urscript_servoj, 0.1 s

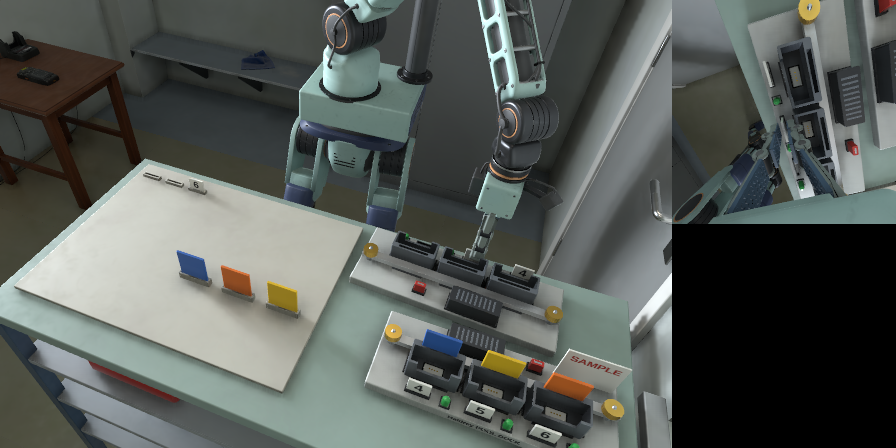R joints -59 36 -15 101 12 44 133, 370 371 947, 1 0 -100, 100 -10 1, 13. Torso joints 405. Base. Camera 1070 284 1616, -69 -20 -70, -32 95 5
servoj([-1.0360, 0.6259, -0.2680, 1.7635, 0.2165, 0.7766, 2.3287])
rq_move(231)
set_torso([0.405])
set_base([0.000, 0.000, 0.0000])

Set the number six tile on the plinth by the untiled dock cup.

servoj([-1.0371, 0.5504, -0.2873, 1.7812, 0.1958, 0.8343, 2.3247])
set_base([0.000, 0.000, -0.0001])
